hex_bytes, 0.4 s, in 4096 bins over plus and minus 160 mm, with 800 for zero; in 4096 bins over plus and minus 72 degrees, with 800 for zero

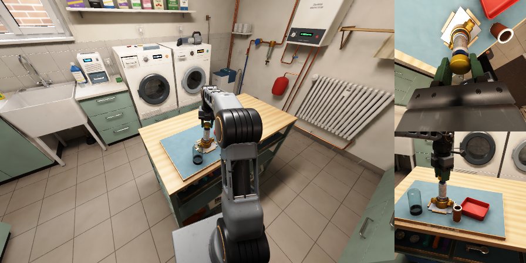R 56 458 590, 0 100 0, 99 0 -12, 39. Camera 656, 0 66 76, 100 0 0

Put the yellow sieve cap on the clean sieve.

7FF8008AF800800800AE1
